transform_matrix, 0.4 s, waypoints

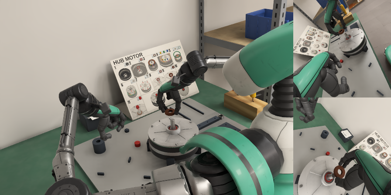R 487 3 193, 0 0 -100, 94 33 1, 34, tips 15 20 124, 24 69 125, 7 69 125, -10 42 57, -21 41 52. L 484 236 191, -1 0 -100, -31 95 0, 16, tips 17 -25 106, 17 -69 108, 6 -44 74, -10 -40 66, -21 -39 60. Base. Camera -269 554 742, 76 -46 -46, -56 -83 -9
right matrix: -0.332 0.943 0.005 0.487 0.943 0.332 0.003 0.003 0.001 0.006 -1.000 0.193; gripper: 0.034; thumb: 0.015 0.020 0.124; index: 0.024 0.069 0.125; middle: 0.007 0.069 0.125; ring: -0.010 0.042 0.057; little: -0.021 0.041 0.052
left matrix: -0.952 -0.305 -0.006 0.484 -0.305 0.952 -0.003 0.236 0.007 -0.001 -1.000 0.191; gripper: 0.016; thumb: 0.017 -0.025 0.106; index: 0.017 -0.069 0.108; middle: 0.006 -0.044 0.074; ring: -0.010 -0.040 0.066; little: -0.021 -0.039 0.060
base: 0.000 0.000 0.000

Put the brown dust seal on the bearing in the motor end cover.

right matrix: -0.324 0.946 -0.004 0.476 0.946 0.324 0.000 0.000 0.002 -0.004 -1.000 0.177; gripper: 0.020; thumb: 0.016 0.029 0.123; index: 0.023 0.065 0.125; middle: 0.006 0.067 0.125; ring: -0.011 0.043 0.057
left matrix: -0.954 -0.300 -0.017 0.485 -0.300 0.954 -0.003 0.236 0.017 0.002 -1.000 0.191; gripper: 0.017
